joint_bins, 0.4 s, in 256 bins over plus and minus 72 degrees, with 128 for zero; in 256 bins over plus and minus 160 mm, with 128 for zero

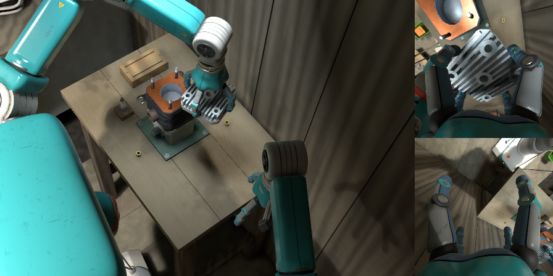R joints 88 46 -50 95 97 -113 -21, 454 -160 318, 0 0 -100, -1 100 0, 126, tips 0 -73 123, 72 0 123, 0 72 123, -72 0 123. L joints 127 49 -115 92 -50 71 81, 477 163 289, 0 0 -100, 86 52 0, 102, tips 0 58 124, 57 0 123, 0 -57 123, -58 0 123. Torso joints 426. Base. Camera 94 -497 1399, 26 43 -86, 89 -45 4

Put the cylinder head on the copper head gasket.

128 128 128 128 128 128 128 255 128 128 128 128 128 128 128 128 128 128 128 128 133 156 128 159 118 129 106 175 128 128 128 128 128 128 128 128 128 128 128 128 128 128 128 128
